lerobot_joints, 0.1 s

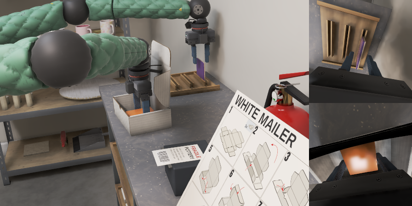R joints 104 30 -108 102 99 -77 61, 767 -42 829, -1 0 -100, 14 -99 0, 90. L joints 101 22 -108 46 -73 86 -66, 1067 255 900, 0 0 -100, 100 2 0, 40. Torso joints 497. Base. Camera 601 -1273 1331, 16 92 -36, 98 -19 -7
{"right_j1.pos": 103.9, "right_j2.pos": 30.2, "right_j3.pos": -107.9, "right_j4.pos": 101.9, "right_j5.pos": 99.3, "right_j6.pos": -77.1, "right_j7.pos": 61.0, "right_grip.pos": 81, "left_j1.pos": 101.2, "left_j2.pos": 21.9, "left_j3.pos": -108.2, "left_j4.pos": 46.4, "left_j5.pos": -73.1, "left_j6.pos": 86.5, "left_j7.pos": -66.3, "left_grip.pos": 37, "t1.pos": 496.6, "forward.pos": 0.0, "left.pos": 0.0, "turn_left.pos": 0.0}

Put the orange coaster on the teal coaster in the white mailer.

{"right_j1.pos": 103.6, "right_j2.pos": 30.3, "right_j3.pos": -108.3, "right_j4.pos": 102.1, "right_j5.pos": 98.9, "right_j6.pos": -76.4, "right_j7.pos": 61.2, "right_grip.pos": 72, "left_j1.pos": 100.5, "left_j2.pos": 22.2, "left_j3.pos": -108.4, "left_j4.pos": 46.9, "left_j5.pos": -73.4, "left_j6.pos": 85.5, "left_j7.pos": -66.0, "left_grip.pos": 37, "t1.pos": 496.5, "forward.pos": 0.0, "left.pos": 0.0, "turn_left.pos": 0.0}
